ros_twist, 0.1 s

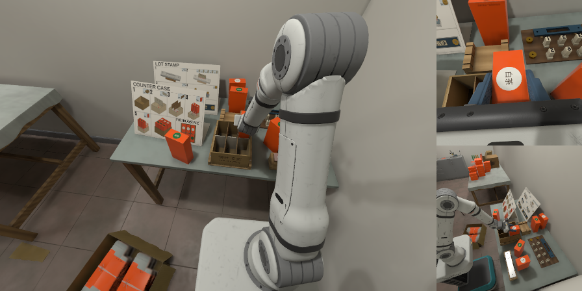R 623 72 187, 80 -5 -60, -5 -100 1, 50. Base. Camera 0 157 750, 62 5 -78, 8 -100 0

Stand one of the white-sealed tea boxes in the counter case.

twist: {linear: {x: -0.001, y: 0.001, z: -0.022}, angular: {x: 0.00, y: 0.00, z: 0.00}}
gripper: {position: 0.041}
cmd_vel: {linear: {x: 0.000, y: 0.000}, angular: {z: 0.00}}
